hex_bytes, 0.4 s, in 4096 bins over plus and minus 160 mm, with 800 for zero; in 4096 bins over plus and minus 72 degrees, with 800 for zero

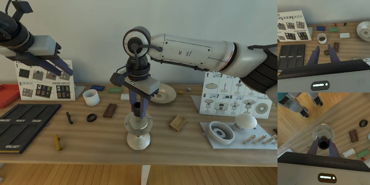R -1 316 268, 0 100 0, -73 0 68, 39. L -312 197 378, -5 82 57, 100 0 9, 37. Base. Head 0 39. Camera 538, 0 63 78, 100 0 0

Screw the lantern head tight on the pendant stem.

8028018027FE7FFD58FFF800800800800800800B5E800800800800800
